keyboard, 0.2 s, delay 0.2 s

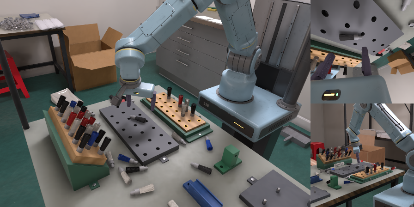R -72 420 664, -3 98 18, -99 -6 15, 72. Base. Camera 1307, 2 53 85, 100 -3 0

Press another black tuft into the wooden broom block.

> d4 f1 s3 i3 q8 j1 x47
